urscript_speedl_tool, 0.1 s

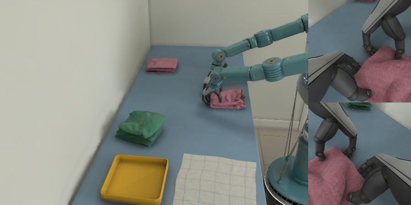R 327 935 1639, 38 89 -24, -92 36 -14, 55, tips 16 11 124, 21 81 125, 4 80 125. L 309 936 1544, 44 89 9, 81 -36 -46, 52, tips 15 -13 124, 21 -80 125, 4 -80 125. Base. Camera 966, -2 52 86, 100 4 0

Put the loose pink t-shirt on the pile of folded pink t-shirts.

speedl(in_tool([0.000, -0.001, 0.008, 0.00, 0.00, 0.00]), a=5) # right
rq_move(130) # right
set_thumb([0.000, 0.012, 0.000]) # right
set_index([0.000, -0.016, 0.000]) # right
set_middle([0.000, -0.016, 0.000]) # right
speedl(in_tool([-0.002, 0.007, 0.006, 0.00, 0.00, 0.00]), a=5) # left
rq_move(138) # left
set_thumb([0.000, -0.014, 0.000]) # left
set_index([0.000, 0.016, 0.000]) # left
set_middle([0.000, 0.016, 0.000]) # left
set_base([0.000, 0.000, 0.00])
